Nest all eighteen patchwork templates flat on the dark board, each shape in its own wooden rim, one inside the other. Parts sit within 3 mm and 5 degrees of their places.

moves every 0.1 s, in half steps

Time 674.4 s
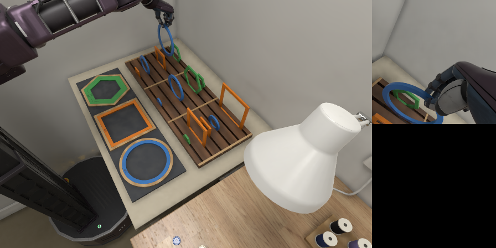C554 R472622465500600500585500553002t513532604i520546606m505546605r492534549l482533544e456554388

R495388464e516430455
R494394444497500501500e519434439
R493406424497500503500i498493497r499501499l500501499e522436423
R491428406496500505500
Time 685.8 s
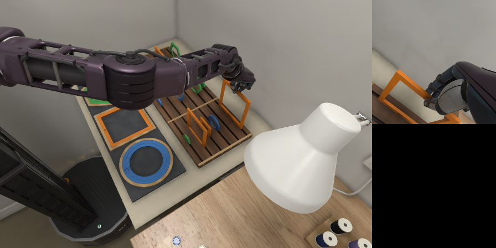C554 R535631382500600500585500552002t513531604i520546606m505546605r492534548l482534543e467567326

R494480500497498501500
R491450501493496506500
R481418504489492511500r499501499
R466400506486490514500
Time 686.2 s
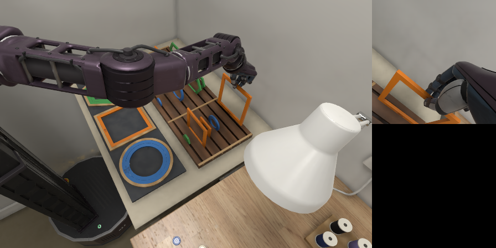C554 R534623382496600496584505554002t513531604i520546606m505546605r492535547l482535543e467564326

R441400509485490516500e497454490
R417416510485490518500e493460480
R397440511483488517500e490472475
R386464511483488517500e492482477
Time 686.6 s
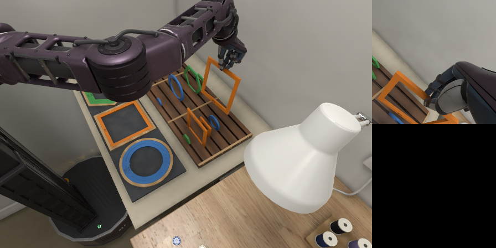C554 R519606383486598486578519559002t513531604i520546606m505546605r491536547l482535543e466557322

R379486513483490517500e493490480
R376504514485490518500e494490487
R378516515485490518500t500513495r500501500e497484497
R379526513484490519500e500482506
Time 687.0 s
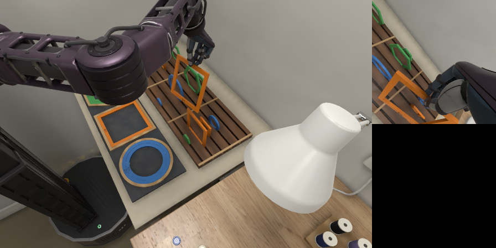C554 R496606386478594474571534562002t513531604i520546606m505546605r491536547l482535543e465554319

R381534514484488519500e503486514
R381542514484488519500e505484521
R383548514485490518500e507488531
R385552513485490518500e509492542
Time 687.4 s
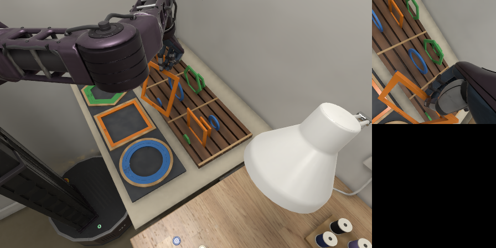C554 R473613388470588462562548562002t512531604i520546606m505546605r491536547l482535543e466551323

R388558512485490518500e512504547
R392562514485490518500
R396568513485490518500
R401574511485490518500
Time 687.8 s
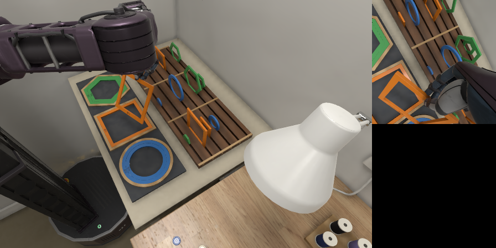C554 R454623390464580452552560561002t512531604i520546606m505546605r491536547l482535543e468553335

R415574510485490516500
R440568507489492513500
R464552505493494508500
R484526502498498506500
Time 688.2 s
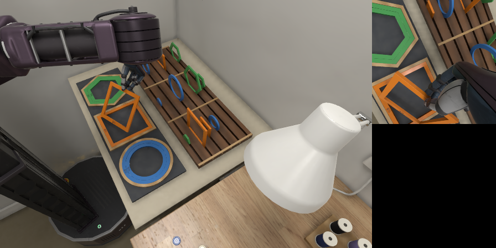C554 R439638391460571442542571557002t512531604i520545606m505546605r491536547l482535543e470560347

hold
R498498499
hold
R497502501
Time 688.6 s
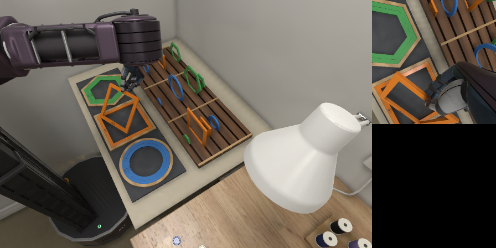C554 R438639391459570442541571558002t512531604i520545606m505546605r491536547l482535543e470560347

R502514507500502500500
R506526513502504501500
R505526510
R501518503502504501500
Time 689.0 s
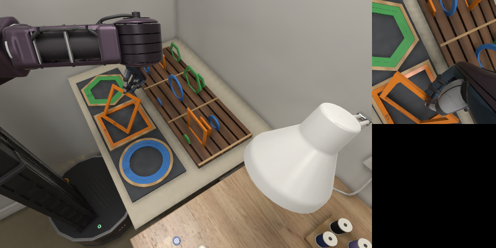C554 R439643393457571443541571557002t512531604i520545606m505546605r491536547l482535543e470563348

R501510487500516500500
R502504473500530500500
R504502463500536500500
R503500460500538500500
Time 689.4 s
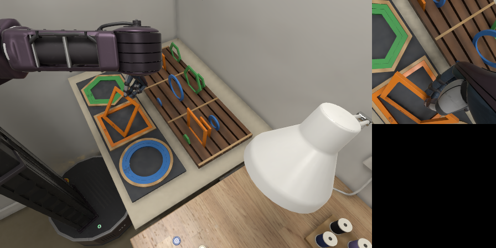C554 R440645389449571451550571550002t512531604i520545606m505546605r491536547l482535543e470564342

R501500460500538500500
R501502464500536500500
R510522485500524500500t501512496
R523542507
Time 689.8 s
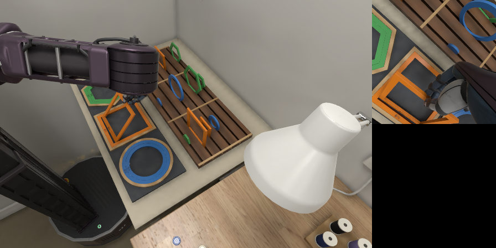C554 R440645383439571464560571538002t512531604i520545606m505546605r491536547l482535543e469565332

R528554517
R523552518
R516550513
R510546508t501509497i499494498m500495498e498532516
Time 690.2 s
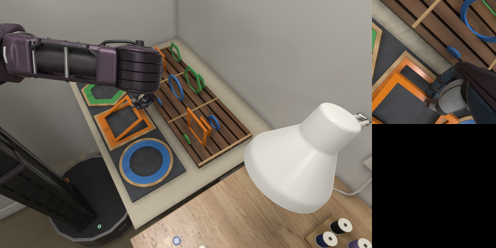C554 R445656386438570465560571537002t512532604i520546606m505546606r491536547l482535543e469570337

R505540504t500503499i500498499m500498499e497530507
R501532503t500498500i500500499m500500499
R498520499502500494500t500496500i499502499m500502499
R496508499507500488500t500494500i500504499m500504499
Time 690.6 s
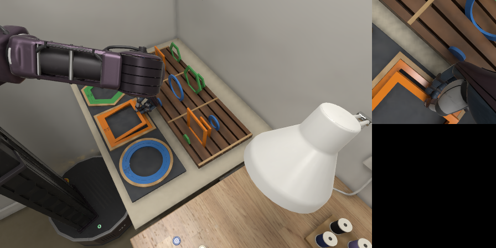C554 R447663387439571465560571537005t513531604i520548606m506548606r491536547l482535543e469575339

R494502498513500477500t500493500i500507499m499506499r500499503l500499503
R494502498518500470500
R496502500519500467500t500498500i500502500m500502500r500498506l501498505
R497502501519502467500t500501500r500500504l500499502
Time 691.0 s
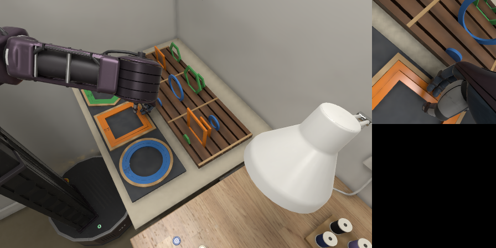C554 R447665386453584473572554543018t512524604i520555605m505554605r491535550l482534546e468575335

R497500501516502476500
R494500500509500488500m500499500r500500502l500500501
R491500496
R489500496501500498500
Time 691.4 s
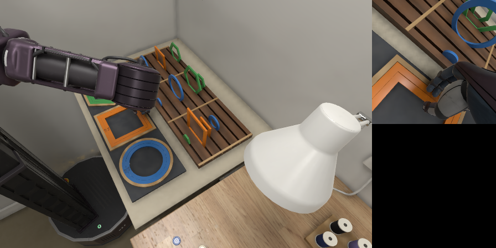C554 R447665386462590479578543546015t513525604i520554605m505553605r492535554l482533548e467577333

R491500496r500500501l501500501
Rl500500501
Rl500500501
Rr500499501l500500502
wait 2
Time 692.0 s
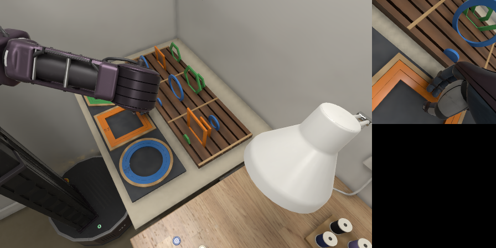C554 R446665386463591480578542546015t513525604i520554605m505553605r492534555l482533550e467577332

hold
hold
R499500502
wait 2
R498500499
hold
R503490503501500498500
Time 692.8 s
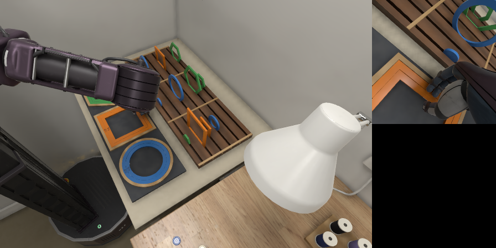C554 R446665386463591480578542546015t513525604i520554605m505553605r492534555l482533550e467578332

R513474511503500493500
R530454522507500488500e503472497
R548436536511500483500
R560428545512498479500
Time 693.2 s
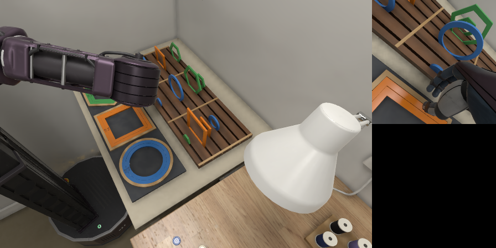C554 R454656391471595485581532549015t513525604i520554605m505553605r492534555l482533550e468573331

R565428549511498478500
R568432550511500478500
R570434551513500477500
R570438553513498477500
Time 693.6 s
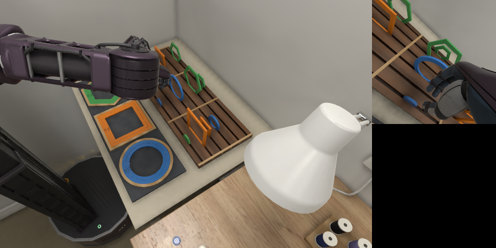C554 R469642401486599493584516551015t513525604i520554605m505553605r492534555l482533550e468568332

R571440554513498477500e503478514
R565456549512500481500e504480519
R551478539508500484500
R531496525507500488500
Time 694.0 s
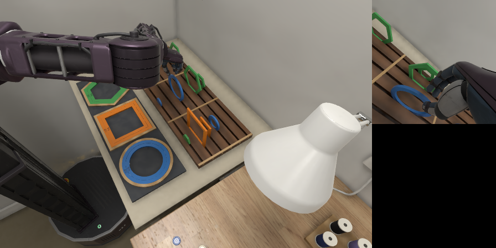C554 R481635410498600499585502552015t513525604i520554605m505553605r492534555l482533550e469564335

R513500511
hold
hold
hold
